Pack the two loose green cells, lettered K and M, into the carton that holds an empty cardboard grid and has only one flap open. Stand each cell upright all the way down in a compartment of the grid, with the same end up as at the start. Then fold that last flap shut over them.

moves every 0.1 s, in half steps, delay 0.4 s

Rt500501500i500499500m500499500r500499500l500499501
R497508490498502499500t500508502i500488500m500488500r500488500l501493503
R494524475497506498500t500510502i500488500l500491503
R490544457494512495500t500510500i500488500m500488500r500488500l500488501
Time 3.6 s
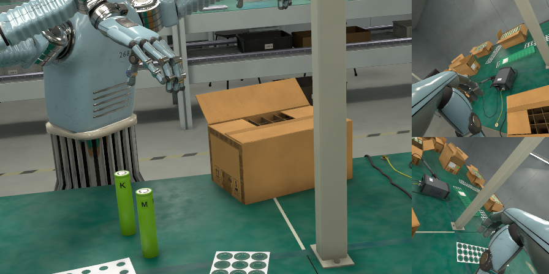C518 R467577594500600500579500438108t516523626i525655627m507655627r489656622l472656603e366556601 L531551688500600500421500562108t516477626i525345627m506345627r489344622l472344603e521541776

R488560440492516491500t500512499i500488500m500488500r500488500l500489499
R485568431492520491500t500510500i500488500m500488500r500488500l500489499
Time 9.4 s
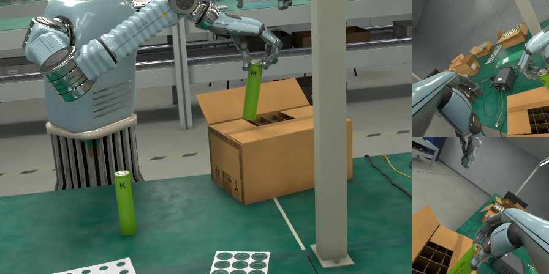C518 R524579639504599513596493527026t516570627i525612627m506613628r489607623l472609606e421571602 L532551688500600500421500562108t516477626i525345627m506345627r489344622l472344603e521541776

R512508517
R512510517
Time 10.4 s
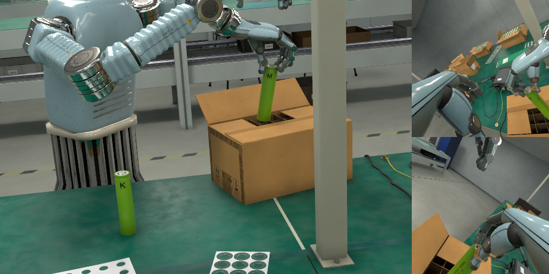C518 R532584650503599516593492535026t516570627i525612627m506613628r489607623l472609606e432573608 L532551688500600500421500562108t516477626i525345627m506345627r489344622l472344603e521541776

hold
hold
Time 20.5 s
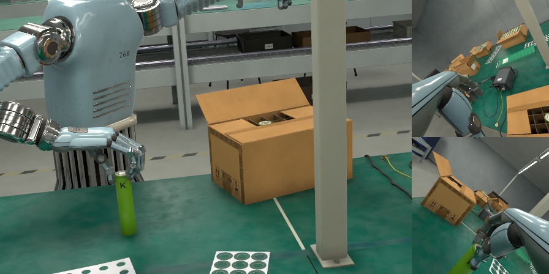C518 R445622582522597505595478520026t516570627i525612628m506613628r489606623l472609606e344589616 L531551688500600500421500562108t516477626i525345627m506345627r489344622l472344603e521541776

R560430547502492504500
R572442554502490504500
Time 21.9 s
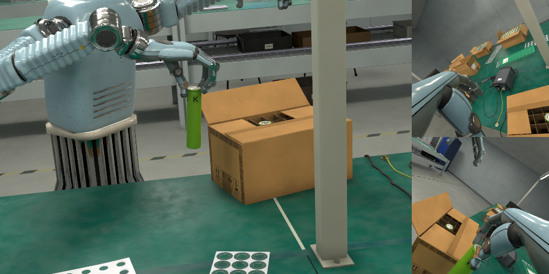C518 R488585614511599513592485536026t516570627i525612628m506613628r489606623l472609606e380571598 L531551688500600500421500562108t516477626i525345627m506345627r489344622l472344603e521541776

R588492566502494501500e597488522
R587496565502494501500e596492529
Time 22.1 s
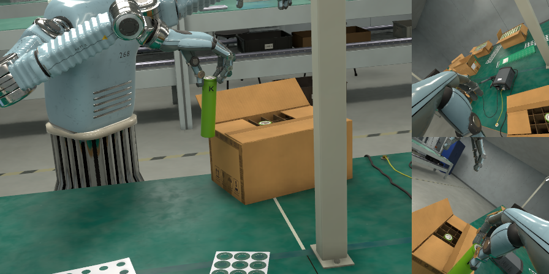C518 R495582619509599514591486539026t516570627i525612628m506613628r489606623l472609606e392571597 L531551688500600500421500562108t516477626i525345627m506345627r489344622l472344603e521541776

R581498562502492501500e590494534
R574502558502494501500e580494537
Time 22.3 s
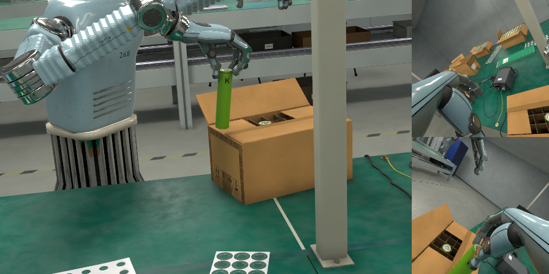C518 R507579628506599516590488543026t516570627i525612628m506613628r489606623l472609606e404570598 L532551688500600500421500562108t516477626i525345627m506345627r489344622l472344603e521541776

R557502544502496501500e560496531
R540504531503496500500e540498523
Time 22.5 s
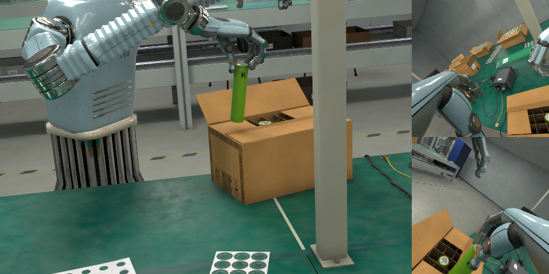C518 R516579635504598517589489545026t516570627i525612628m506613628r489606623l472609606e415569600 L532551688500600500421500562108t516477626i525345627m506345627r489344622l472344603e521541776

R527506521
R519506518
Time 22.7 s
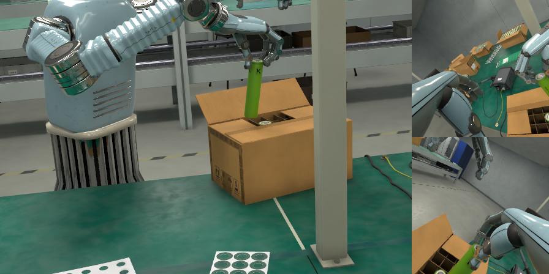C518 R525579642502598518587489548026t516570627i525612628m506613628r489606623l472609606e426568604 L532551688500600500421500562108t516477626i525345627m506345627r489344622l472344603e521541776

R518510516498500499500
R517512513
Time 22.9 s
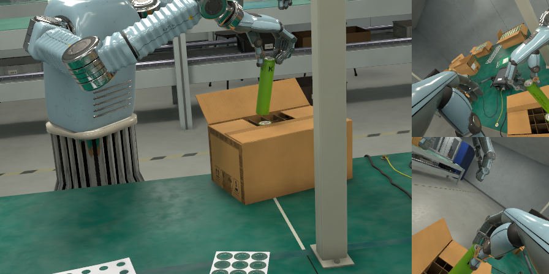C518 R532579647501598518586490549026t516570627i525612628m506613628r489606623l472609606e433567607 L532551688500600500421500562108t516477626i525345627m506345627r489344622l472344603e521541776

R516512512
R511512511
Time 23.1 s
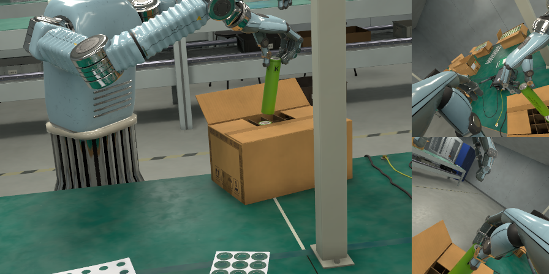C518 R535580650501598519586490550026t516570627i525612628m506613628r489606623l472609606e436567610 L532551688500600500421500562108t516477626i525345627m506345627r489344622l472344603e521540776

R508506506
hold
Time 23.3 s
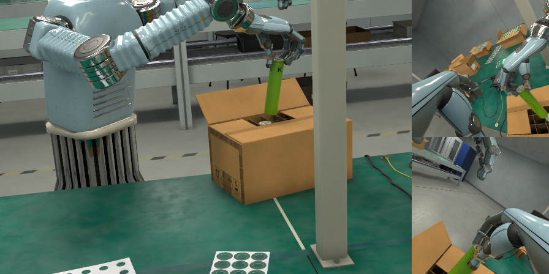C518 R537581651501598519586489550026t516570627i525612628m506613628r489606623l472609606e438567611 L532551688500600500422500562108t516477626i525345627m506345627r489344622l472344603e521540776

hold
hold
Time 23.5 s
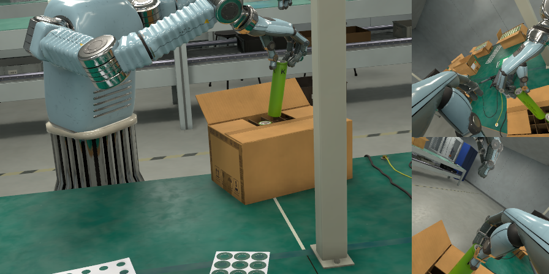C518 R539583653501598519586490550026t516570627i525612628m506613628r489606623l472609606e439568612 L532551688500600500421500562108t516477626i525345627m506345627r489344622l472344603e521540776

R497498500502500501500
R499500502503500502500
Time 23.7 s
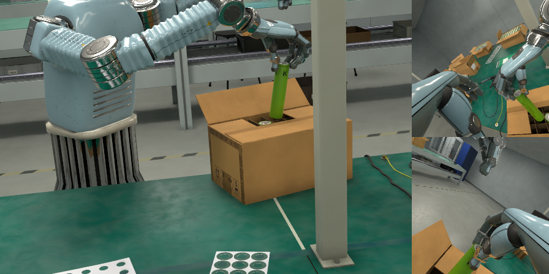C518 R540584654501598519586490550026t516570627i525612628m506613628r489606623l472609606e440568613 L532551688500600500421500562108t516477626i525345627m506345627r489344622l472344603e521540776

R499500502505500504500
R499500502
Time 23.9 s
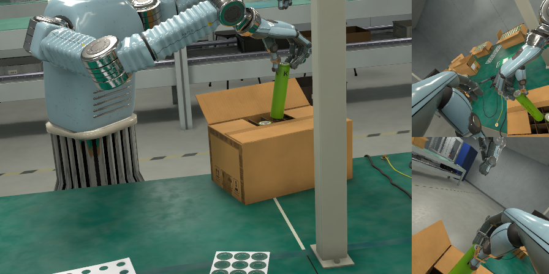C518 R541584654501598519586490550026t516570627i525612628m506613628r489606623l472609606e440568613 L532551688500600500421500562108t516477626i525345627m506345627r489344622l472344603e521540776

R499502502502500501500
R499504502
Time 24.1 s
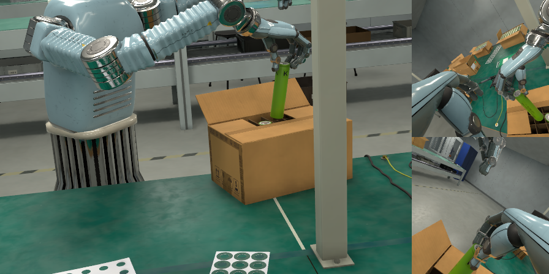C518 R540584654501598519586490550026t516570627i525612628m506613628r489606623l472609606e440569613 L532551688500600500421500562108t516477626i525345627m506345627r489344622l472344603e521540776

R502504501
R505504504
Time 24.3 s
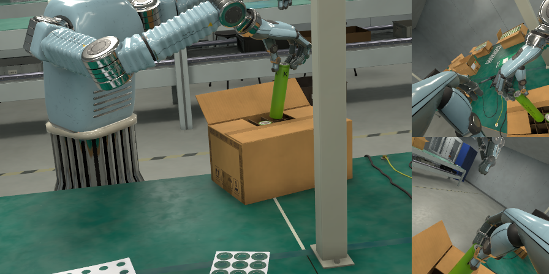C518 R540584654499598521586490550026t516570627i525612628m506613628r489606623l472609606e441569613 L532551688500600500421500562108t516477626i525345627m506345627r489344622l472344603e521540776

R505504504
R506504502
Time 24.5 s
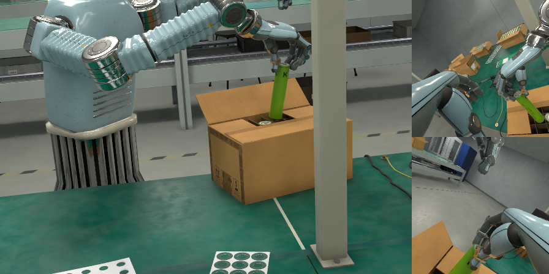C518 R540585654499598521586490550026t516570627i525612628m506613628r489606623l472609606e441569613 L532551688500600500421500562108t516477626i525345627m506345627r489344622l472344603e521540776

R506504499
R504502495
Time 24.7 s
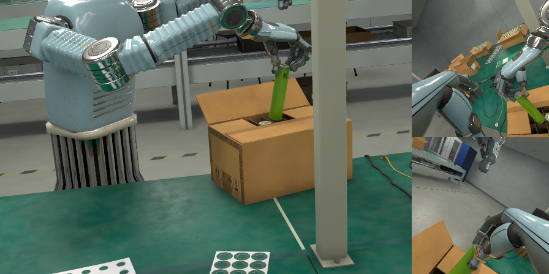C518 R541586654499598521586490550026t516570627i525612628m506613628r489606623l472609606e441570613 L532551688500600500421500562108t516477626i525345627m506345627r489344622l472344603e521540776

R499504492501502498500t502511498i499491498m500495499
R493504489501502496500
